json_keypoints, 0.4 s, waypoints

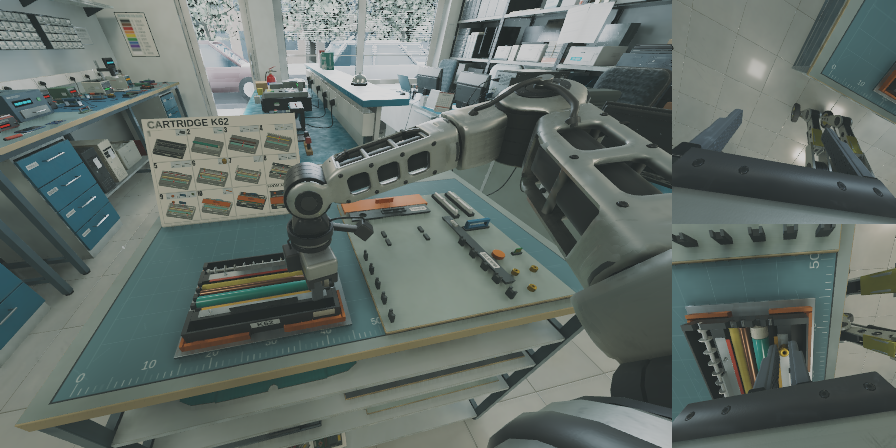R 391 -122 63, 0 0 -100, -100 7 0, 14. L 334 391 220, 0 0 -100, 0 -100 0, 110. Base. Head -25 37. Camera 119 -37 428, 72 -34 -60, -42 -91 0
{"right": {"points": [390.9, -121.5, 183.4, 408.0, -122.9, 63.4, 373.7, -120.5, 63.4]}, "left": {"points": [333.5, 390.5, 340.3, 333.5, 325.6, 220.3, 333.5, 455.6, 220.3]}, "base": [0.0, 0.0, 0.000], "head": [-0.437, 0.644]}

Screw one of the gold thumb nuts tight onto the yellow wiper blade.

{"right": {"points": [391.0, -121.9, 184.0, 414.9, -123.0, 64.0, 366.9, -121.2, 64.0]}, "left": {"points": [333.9, 391.4, 340.2, 334.0, 326.4, 220.2, 333.9, 456.4, 220.2]}, "base": [-0.1, 0.0, 0.001]}
